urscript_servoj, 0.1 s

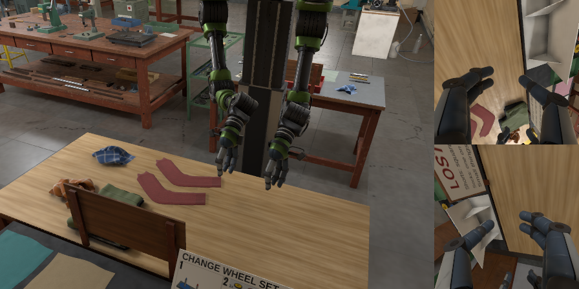R joints -33 35 77 -37 -64 -137, 708 89 1149, 34 0 -94, -93 13 -34, 42, tips 0 -30 145, 12 29 146, -12 29 146. L joints 7 22 98 18 -64 155, 711 259 1148, 34 0 -94, 90 -29 32, 42, tips 0 29 145, 12 -30 146, -12 -30 147. Torso joints 788. Base. Camera 1589 392 1832, -79 -30 -53, -37 93 3
servoj([-0.5829, 0.6115, 1.3419, -0.6519, -1.1217, -2.3828]) # right
rq_move(171) # right
set_thumb([0.000, -0.030, 0.145]) # right
set_index([0.012, 0.029, 0.146]) # right
set_middle([-0.012, 0.029, 0.146]) # right
servoj([0.1159, 0.3866, 1.7157, 0.3162, -1.1109, 2.7088]) # left
rq_move(170) # left
set_thumb([0.000, 0.029, 0.145]) # left
set_index([0.012, -0.030, 0.146]) # left
set_middle([-0.012, -0.030, 0.147]) # left
set_torso([0.788])
set_base([0.000, 0.000, 0.0000])

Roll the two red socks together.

servoj([-0.5735, 0.5772, 1.3863, -0.6940, -1.1801, -2.3169]) # right
rq_move(209) # right
set_thumb([0.000, -0.023, 0.144]) # right
set_index([0.012, 0.024, 0.146]) # right
set_middle([-0.012, 0.024, 0.146]) # right
servoj([0.0908, 0.3692, 1.7284, 0.3272, -1.1329, 2.6864]) # left
rq_move(172) # left
set_thumb([0.000, 0.030, 0.145]) # left
set_index([0.012, -0.029, 0.146]) # left
set_middle([-0.012, -0.029, 0.147]) # left
set_base([0.000, 0.000, -0.0001])
